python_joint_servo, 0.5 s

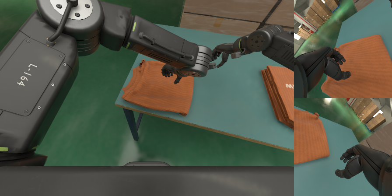R joints 83 66 -89 93 85 -48 3, 579 -321 127, 0 0 -100, 91 41 0, 32, tips 13 17 104, 18 62 106, 3 62 105, -11 62 102, -23 64 92. L joints 106 -10 -114 88 74 -81 121, 484 -114 127, 0 0 -100, -94 -34 0, 31, tips 13 -18 104, 17 -62 105, 3 -61 106, -10 -62 103, -23 -64 92. Torso joints 691. Base. Head 0 58. Camera 123 0 546, 53 0 -85, 0 -100 0
right.servo_j([1.450, 1.149, -1.554, 1.616, 1.485, -0.832, 0.056])
right.gripper.move(0.032)
right.move_thumb(0.013, 0.017, 0.104)
right.move_index(0.018, 0.062, 0.106)
right.move_middle(0.003, 0.062, 0.105)
right.move_ring(-0.011, 0.062, 0.102)
right.move_little(-0.023, 0.064, 0.092)
left.servo_j([1.853, -0.172, -1.998, 1.540, 1.286, -1.413, 2.113])
left.gripper.move(0.031)
left.move_thumb(0.013, -0.018, 0.104)
left.move_index(0.017, -0.062, 0.105)
left.move_middle(0.003, -0.061, 0.106)
left.move_ring(-0.010, -0.062, 0.103)
left.move_little(-0.023, -0.064, 0.092)
torso.move(0.691)
base.move(0.000, 0.000, 0.000)
head.move(0.000, 1.013)

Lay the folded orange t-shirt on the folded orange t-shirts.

right.servo_j([1.449, 1.146, -1.554, 1.612, 1.487, -0.832, 0.054])
right.move_middle(0.003, 0.061, 0.105)
right.move_ring(-0.011, 0.063, 0.102)
left.servo_j([1.851, -0.172, -1.999, 1.536, 1.286, -1.412, 2.110])
left.gripper.move(0.032)
left.move_thumb(0.013, -0.017, 0.105)
left.move_ring(-0.010, -0.063, 0.103)
left.move_little(-0.023, -0.063, 0.092)
base.move(-0.046, -0.138, 0.252)
